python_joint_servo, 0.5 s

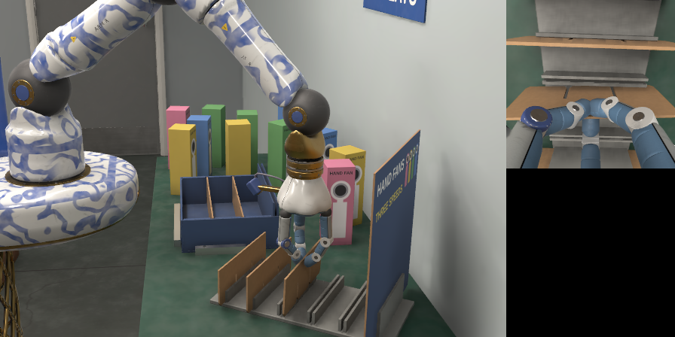R joints 28 47 -7 89 7 44 -63, 501 -281 88, 0 0 -100, 90 43 0, 0, tips 0 -7 145, 5 2 145, -8 5 146. Torso joints 580. Base. Camera 244 -1251 569, 17 94 -31, 98 -17 0
arm.servo_j([0.485, 0.816, -0.121, 1.555, 0.125, 0.776, -1.099])
arm.gripper.move(0.000)
arm.move_thumb(0.000, -0.007, 0.145)
arm.move_index(0.005, 0.002, 0.145)
arm.move_middle(-0.008, 0.005, 0.146)
torso.move(0.580)
base.move(0.000, 0.000, 0.000)

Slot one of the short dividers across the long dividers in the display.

arm.servo_j([0.326, 0.572, -0.174, 1.742, 0.121, 0.840, -0.841])
arm.gripper.move(0.027)
arm.move_thumb(0.000, 0.015, 0.131)
arm.move_index(-0.022, -0.012, 0.122)
arm.move_middle(0.021, -0.012, 0.122)
